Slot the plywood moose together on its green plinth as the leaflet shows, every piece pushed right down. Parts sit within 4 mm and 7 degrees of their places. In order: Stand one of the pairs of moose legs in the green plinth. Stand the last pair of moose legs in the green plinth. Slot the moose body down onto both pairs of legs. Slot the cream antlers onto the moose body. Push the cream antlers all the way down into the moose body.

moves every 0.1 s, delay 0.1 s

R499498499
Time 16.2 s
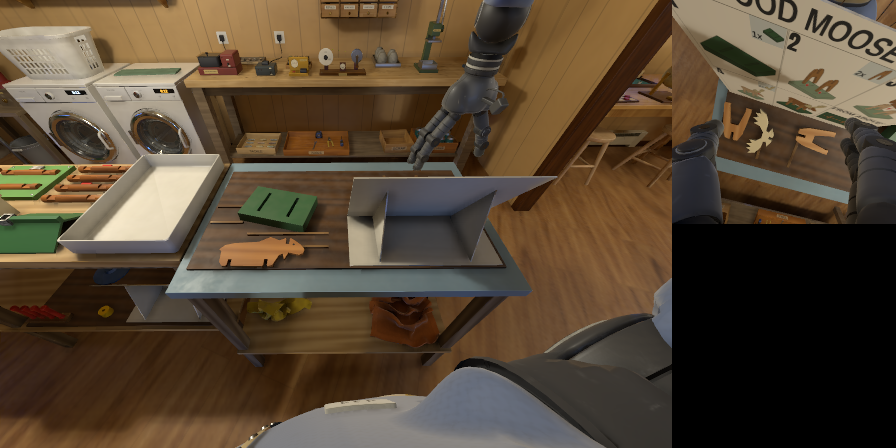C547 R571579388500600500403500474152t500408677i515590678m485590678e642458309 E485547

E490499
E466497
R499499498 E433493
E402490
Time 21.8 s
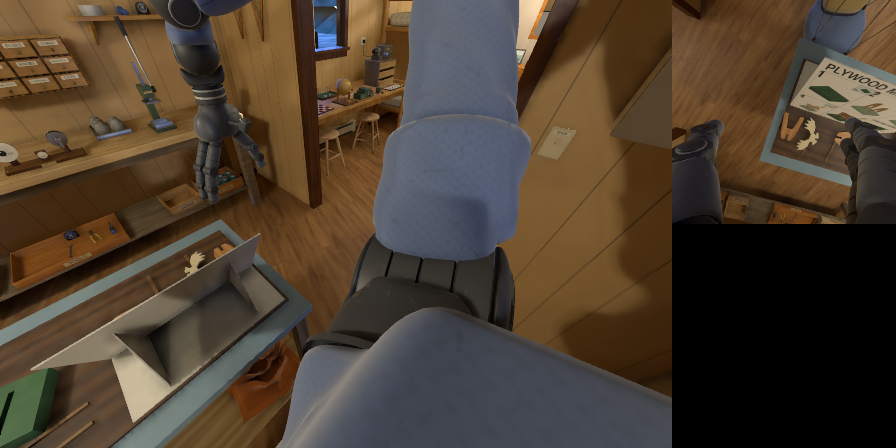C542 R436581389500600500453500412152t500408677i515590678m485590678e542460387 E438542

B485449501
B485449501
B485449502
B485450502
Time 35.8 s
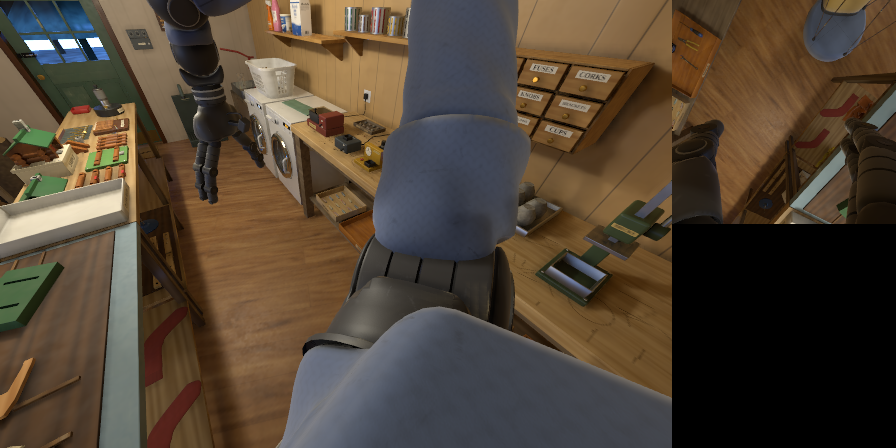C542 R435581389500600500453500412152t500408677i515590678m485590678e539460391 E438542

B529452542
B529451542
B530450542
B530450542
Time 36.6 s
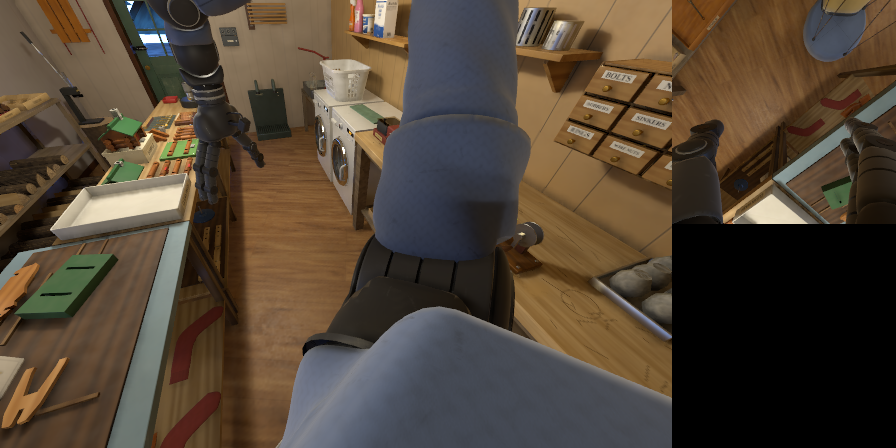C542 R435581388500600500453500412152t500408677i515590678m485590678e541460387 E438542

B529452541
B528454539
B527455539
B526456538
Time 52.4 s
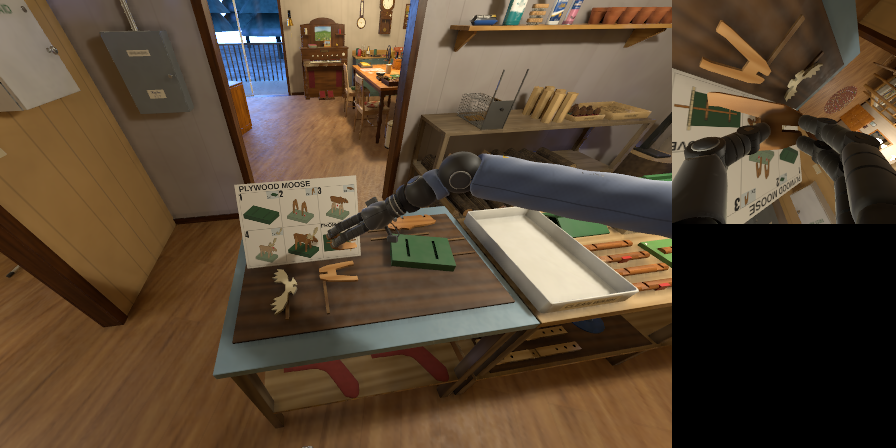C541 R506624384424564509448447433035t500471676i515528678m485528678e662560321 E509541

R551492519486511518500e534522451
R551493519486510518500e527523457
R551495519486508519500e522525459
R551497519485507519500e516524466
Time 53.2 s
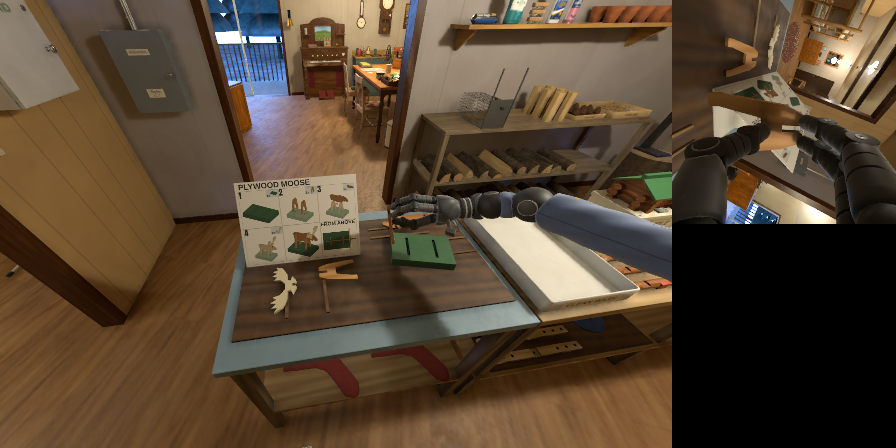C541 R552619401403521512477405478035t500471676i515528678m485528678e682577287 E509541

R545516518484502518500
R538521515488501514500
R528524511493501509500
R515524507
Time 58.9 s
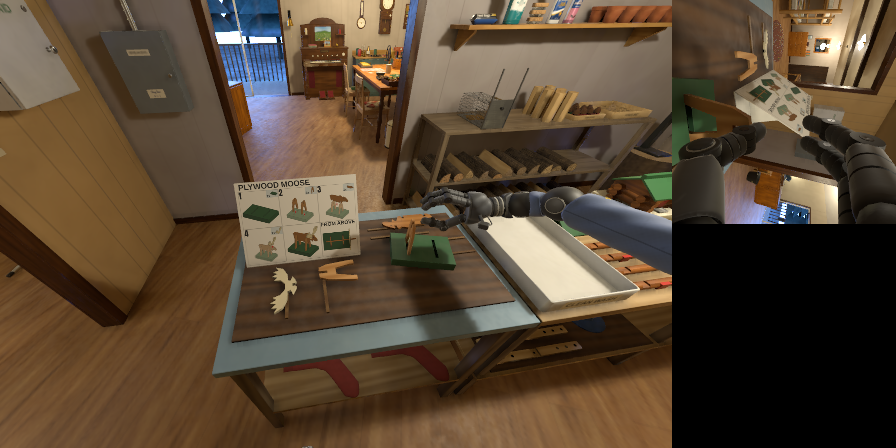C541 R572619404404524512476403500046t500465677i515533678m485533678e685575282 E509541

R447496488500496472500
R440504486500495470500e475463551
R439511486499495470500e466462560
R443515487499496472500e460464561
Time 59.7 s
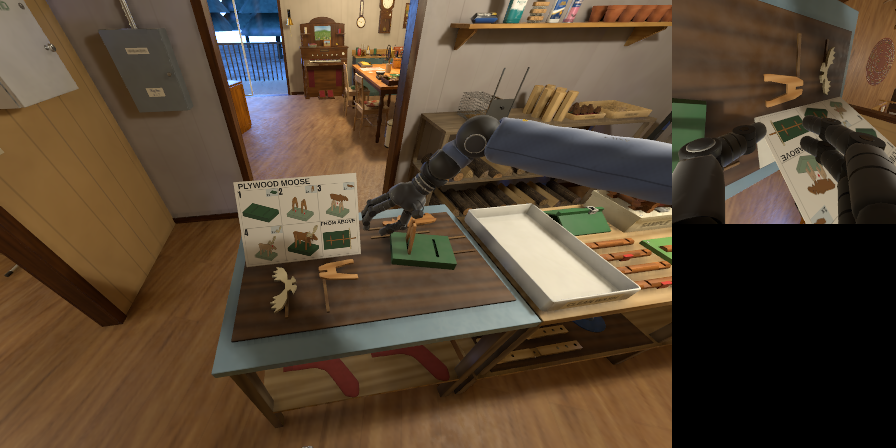C541 R530626394446584502416446495046t500465677i515533678m485533678e660546322 E509541

R459519491499497482500
R460520491499497483500e435484545
R461521491498497483500e432484542
R462522492498497483500
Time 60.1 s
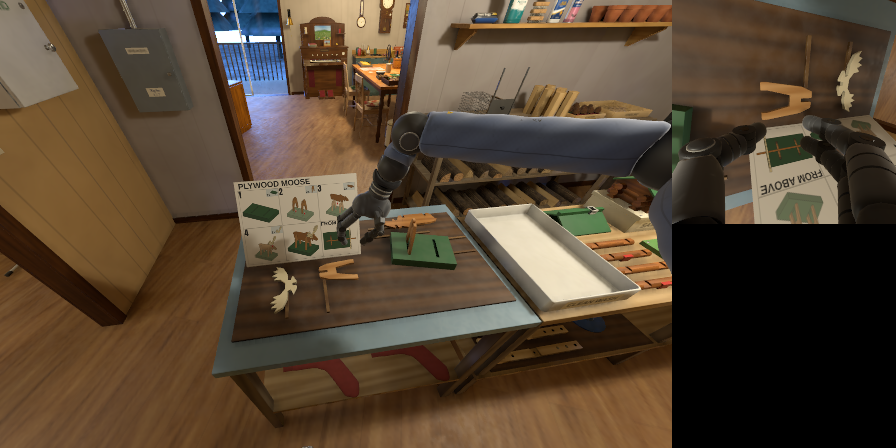C541 R513636390470595498405470490046t500465677i515533678m485533678e634539343 E509541

R464524492499497484500
R467523492499497485500
R474522493499498490500e446493518
R481519494e466489509
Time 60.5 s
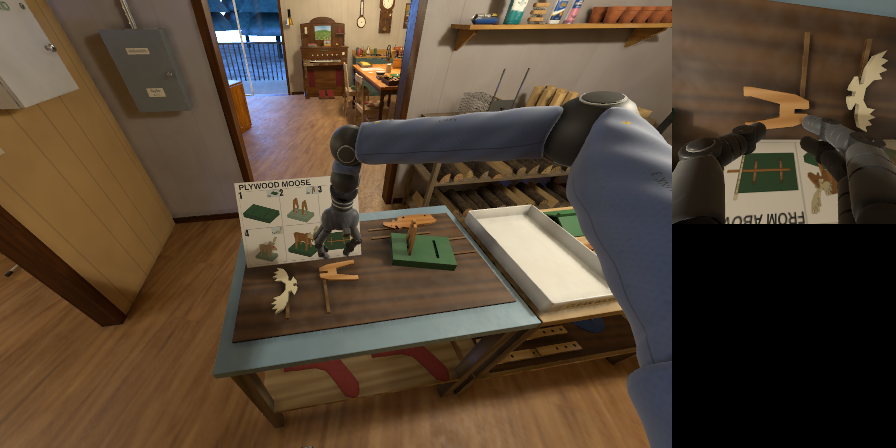C541 R499647387493600495401492487046t500465677i515533678m485533678e604536358 E509541

R491510496500500499500e486492503
R497503498
hold
hold
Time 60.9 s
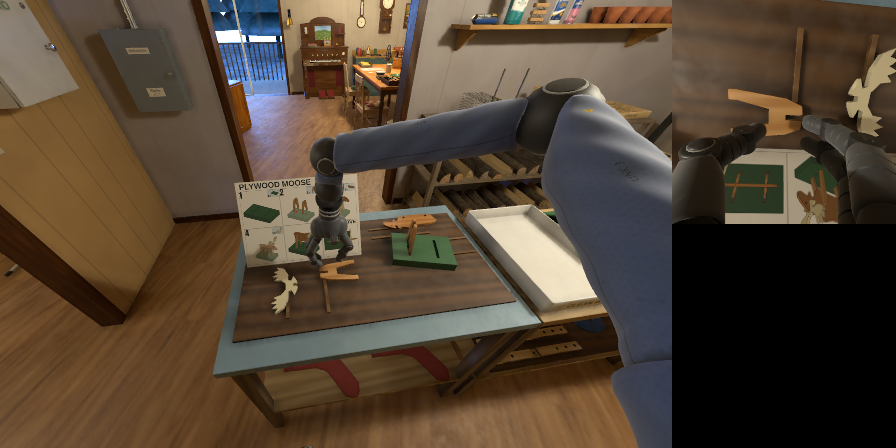C541 R494652385497600494401496486046t500465677i515533678m485533678e595532360 E509541

R497505498e498495500
R496511496501499501500e495492500
R496514496e496499501
R497516496e499509502
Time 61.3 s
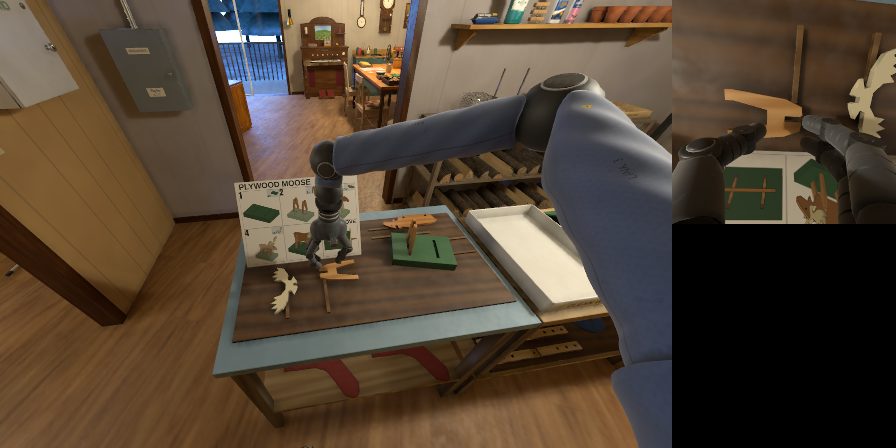C541 R493655385497600494401496485046t500465677i515533678m485533678e593530360 E509541

R498515497500500501500e499512502
R498512498
R498508499
R498506499
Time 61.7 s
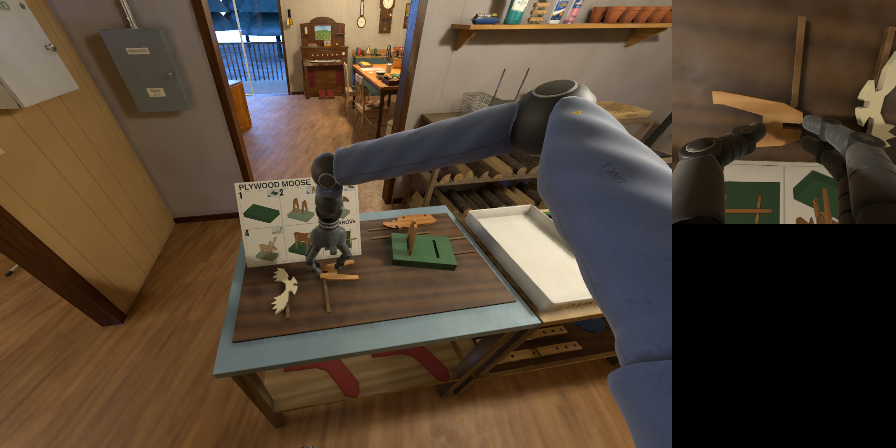C541 R493662384496600494401495485046t500465677i515533678m485533678e593533361 E509541

R499503499
hold
R499499499
hold
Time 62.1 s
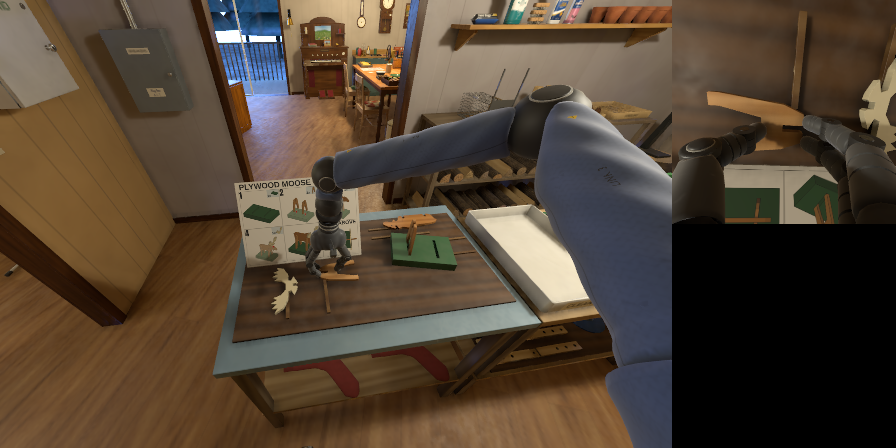C541 R493664384495600495401495485045t500465676i515533678m485533678e593535361 E509541

Rt500499500
hold
hold
R500500499
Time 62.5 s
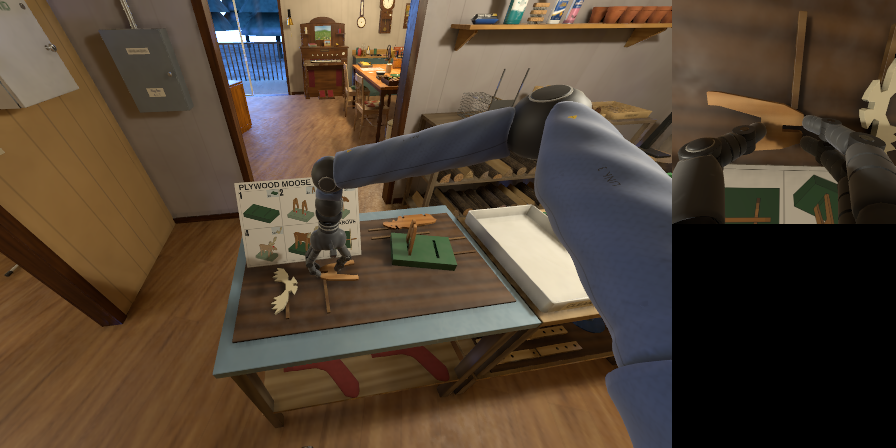C541 R493664384495600495401495485046t500465676i515533678m485533678e592535361 E509541

hold
hold
hold
Rt500505500i500495500m500495500
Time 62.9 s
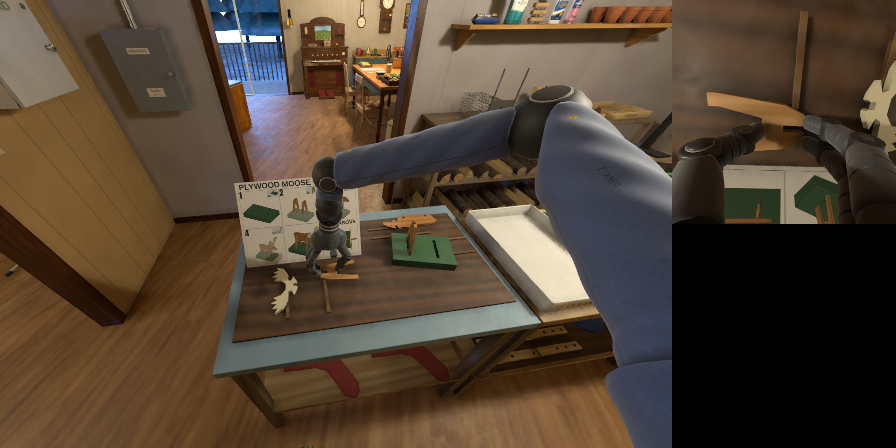C541 R493664384495600495401495485046t500465676i515533678m485533678e593535361 E509541

hold
Ri500495500m500495500
Rt500505500i500500499m500500499
Ri500501500
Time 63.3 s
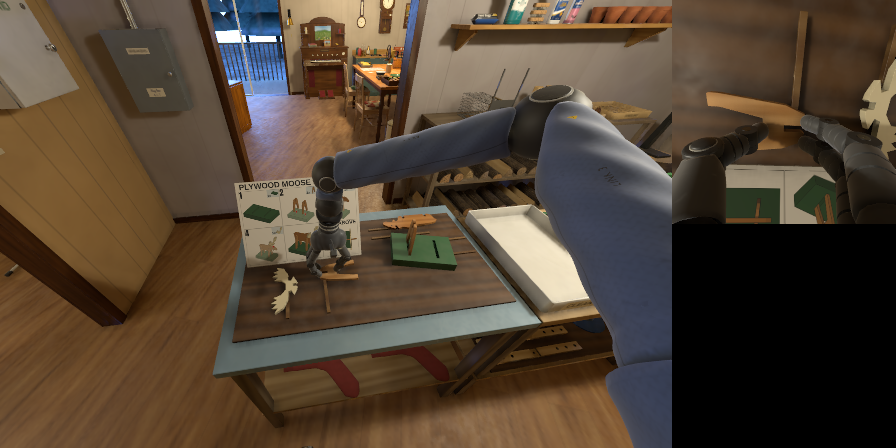C541 R493664384495600495401495485039t500469676i515531678m485530678e593535361 E509541

Rt500505500
Rt500505500m500501500
Rt500505500m500501501
Rt500505500
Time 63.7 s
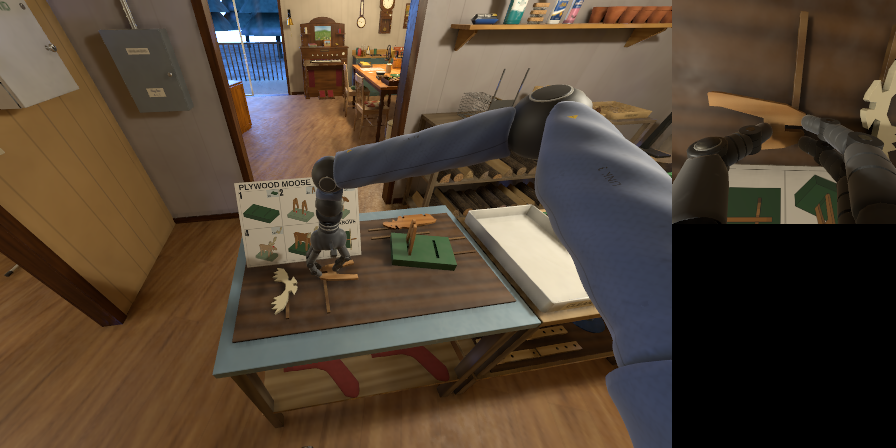C541 R493664384496600495401495485035t500474677i515532679m485531678e592535361 E509541

Rt500504499i500495499m500498500
Rt500512495i500487496m500490497
Rt500521491i500480494m500483495
Rt500524490i500478493m500483495
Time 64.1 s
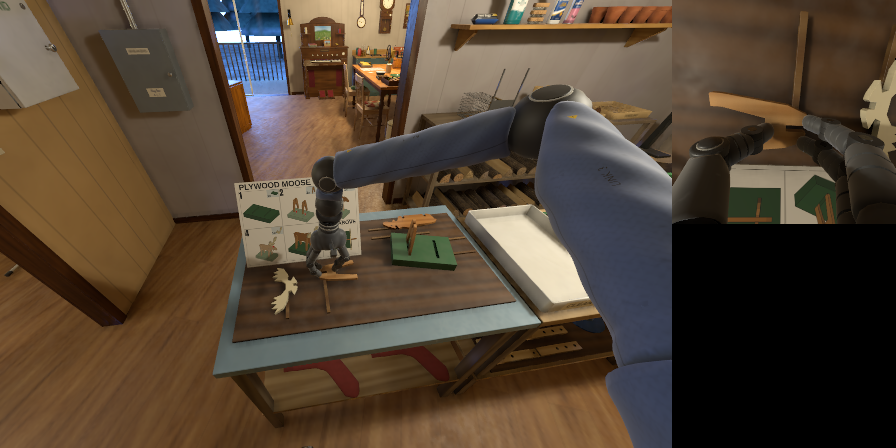C541 R493664384496600495401495485030t500476676i515534679m485523676e593535361 E509541

Rm500490497
Rt500521491i500475493
hold
hold
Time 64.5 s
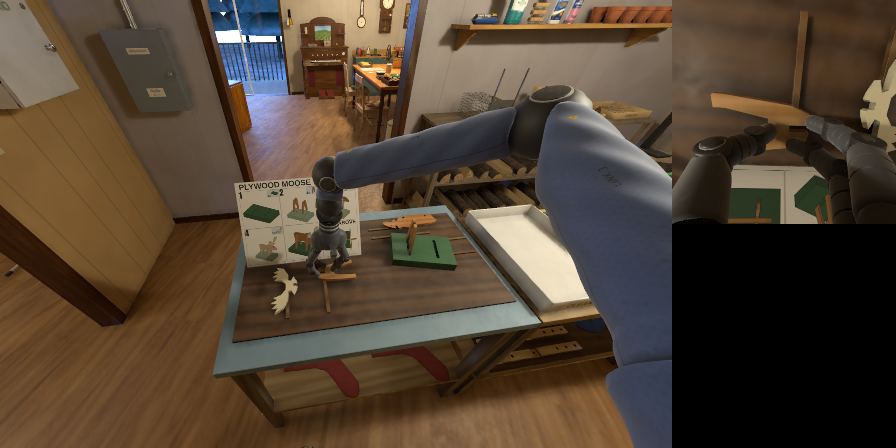C541 R493664384495600495401495485023t500480675i515537679m485513673e593535361 E509541

R498497499t500516493i500475493m500502501
R499496499t500504497i500483496m500509503
R499496499t500490501i500492498m500517505
R499497499t500486501i500496498m500518504
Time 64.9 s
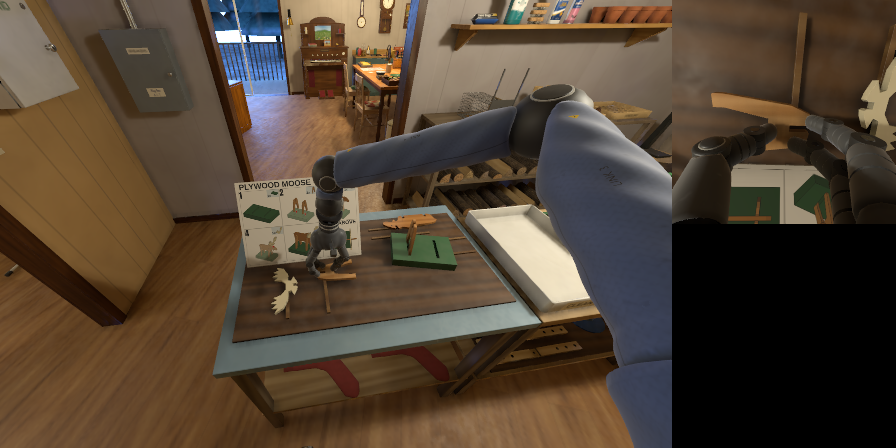C541 R493663384495600495401495485026t500478675i515536679m485518675e593535361 E509541

R499493500t500487501
R499487500t500492501i500502500
R500482500t500497501
R500480500
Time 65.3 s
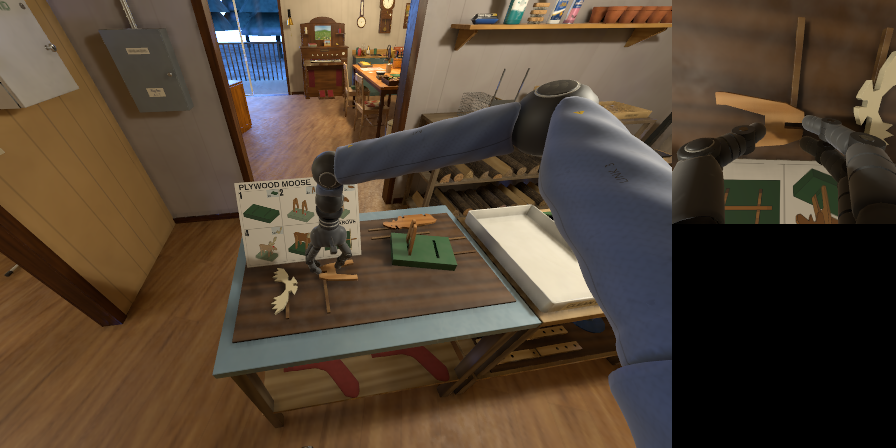C541 R493659384495600495401494485046t500464676i515533678m485533678e593533360 E509541

R500482500t500501500
R500487500
R499493500
hold
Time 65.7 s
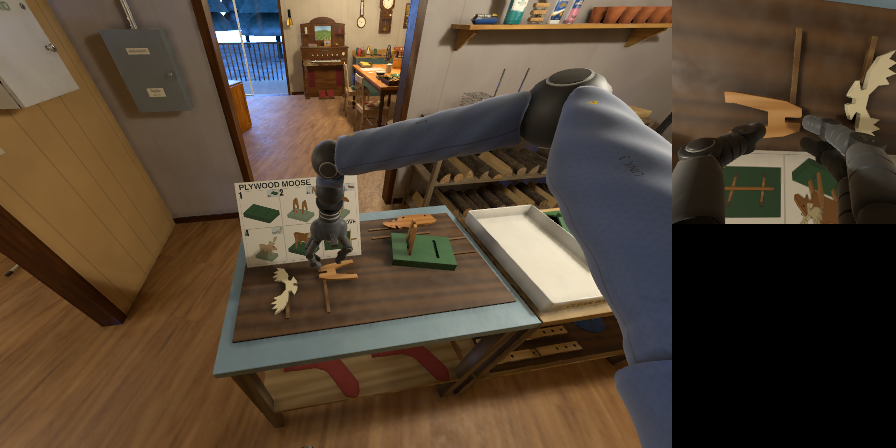C541 R493653385495600495401495485046t500465677i515533678m485533678e595529360 E509541

hold
hold
hold
hold
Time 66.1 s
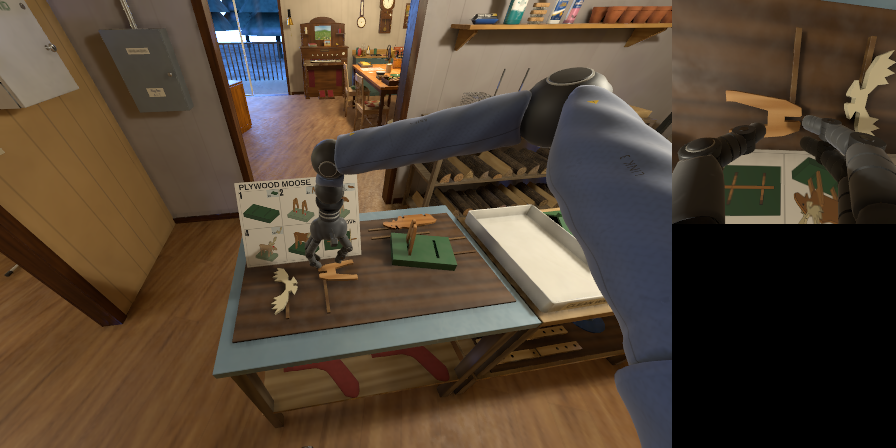C541 R493653385495600495401495485046t500465677i515533678m485533678e594529359 E509541

hold
hold
R497505499499500499500
R495511499498499498500e488505504
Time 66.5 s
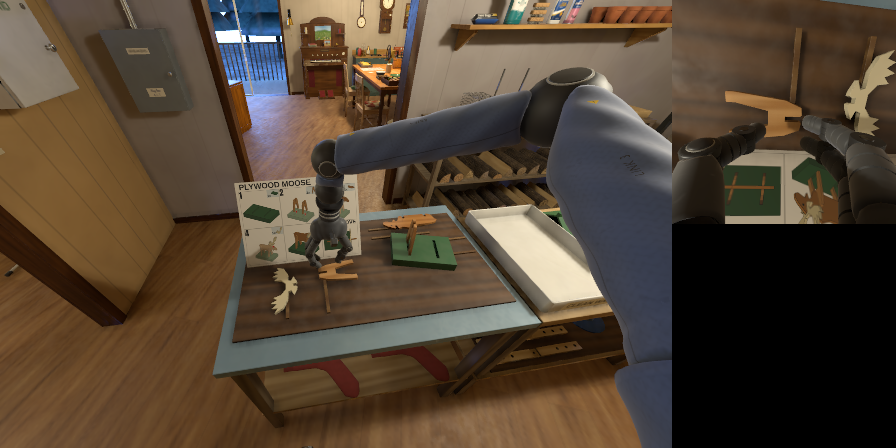C541 R493654385496600494401495485046t500465677i515533678m485533678e593529360 E509541

R495515498498499498500
R496515498
R499514498500500499500
R499512498
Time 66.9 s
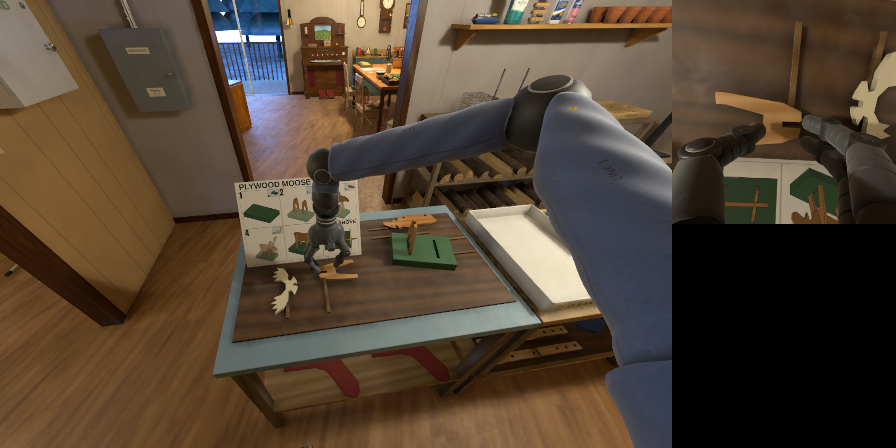C541 R492660384498600492401496484046t500465677i515533678m485533678e590531361 E509541

R499509498
R498506499500500500500
hold
R499500499
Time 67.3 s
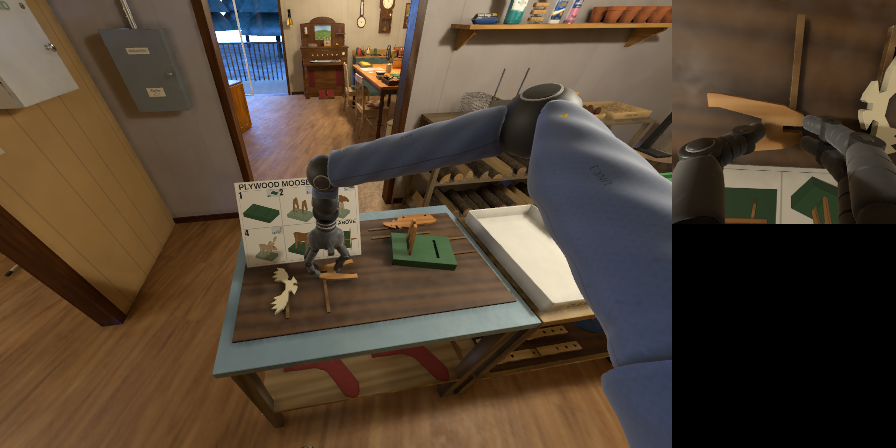C541 R492663384498600492401497484046t500465677i515533678m485533678e589535362 E509541

hold
hold
R499500499499500498500
R498500500498500497500t500504500i500496500m500496500
R498500500498500498500t500505500
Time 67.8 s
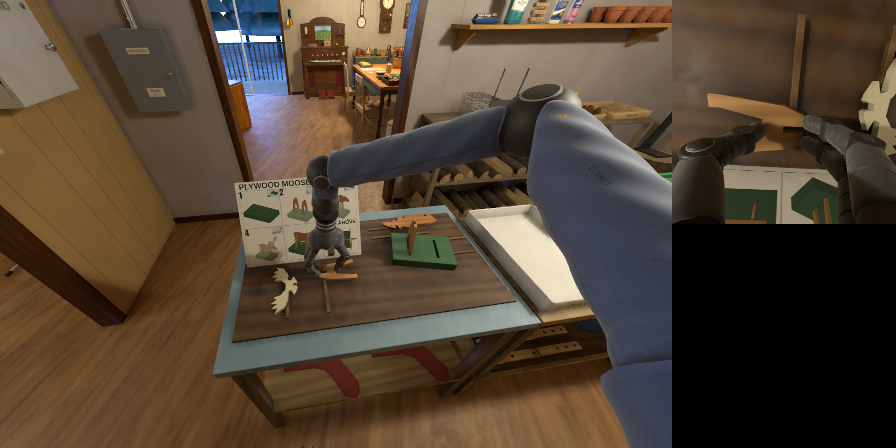C541 R492664384499600491401498484046t500465677i515533678m485533678e588535362 E509541

R499499499t500505500i500496500m500496500
Rt500505500i500496500m500501500
Rt500505500i500501500
Rt500505500i500501500m500501500
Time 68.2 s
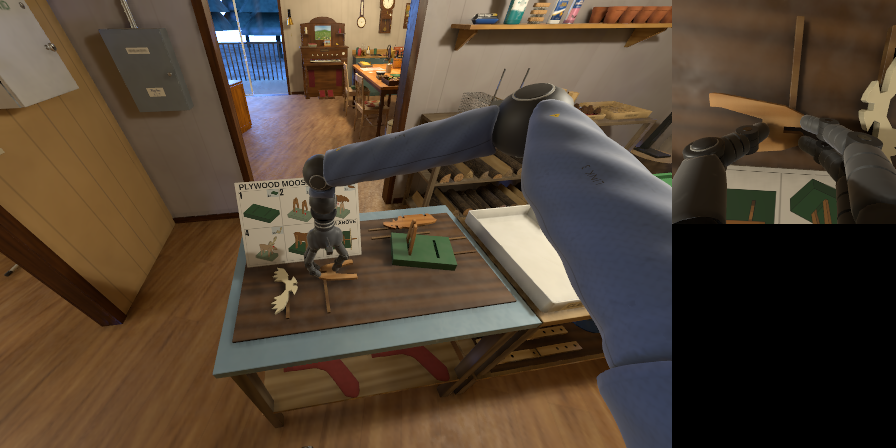C541 R492664384501599490401499484038t500470677i515530678m485531678e586535362 E509541

Rt500505500
Rt500505500
Rt500504498i500497499m500497499
Rt500513495i500489497m500489497
Rt500522491i500481495m500482495
